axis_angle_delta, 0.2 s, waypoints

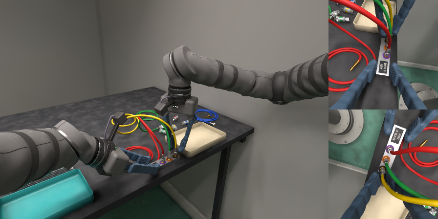R 460 -296 51, 0 0 -100, 99 11 0, 14. L 499 -202 25, -31 -75 -59, -92 38 0, 27. Camera 234 183 396, 46 -80 -39, -86 -50 1

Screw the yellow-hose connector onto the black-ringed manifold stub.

right position: 0.3 0.1 0.0; rotation: -0.01 0.00 1.00 27.2
left position: 0.0 0.0 -0.1; rotation: 0.96 0.26 -0.12 0.1; gripper: 1.7
